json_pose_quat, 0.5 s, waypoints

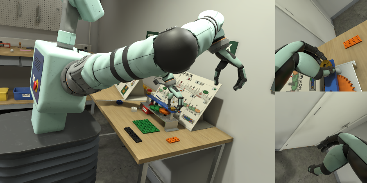R 449 -461 342, 0 0 -100, 51 -86 0, 46, tips 13 10 105, 20 68 106, 5 69 106. L 551 -171 119, 0 0 -100, -31 95 0, 21, tips 23 -20 104, 20 -55 105, 4 -53 105. Base. Camera -141 -779 466, 56 77 -30, 82 -55 13
{"right": {"position": [0.449, -0.461, 0.342], "rotation": [0.000, -0.965, -0.264, 0.000], "gripper": 0.046, "thumb": [0.013, 0.010, 0.105], "index": [0.020, 0.068, 0.106], "middle": [0.005, 0.069, 0.106]}, "left": {"position": [0.551, -0.171, 0.119], "rotation": [0.002, 0.156, -0.988, -0.001], "gripper": 0.021, "thumb": [0.023, -0.020, 0.104], "index": [0.020, -0.055, 0.105], "middle": [0.004, -0.053, 0.105]}, "base": [0.000, 0.000, 0.000]}

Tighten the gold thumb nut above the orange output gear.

{"right": {"position": [0.450, -0.460, 0.342], "rotation": [-0.002, -0.965, -0.264, 0.001], "thumb": [0.013, 0.010, 0.104], "index": [0.020, 0.068, 0.105]}, "left": {"position": [0.549, -0.170, 0.123], "rotation": [-0.001, 0.155, -0.988, 0.001], "gripper": 0.041, "thumb": [0.015, -0.012, 0.104], "index": [0.020, -0.066, 0.105], "middle": [0.005, -0.065, 0.105]}, "base": [0.000, 0.000, 0.001]}
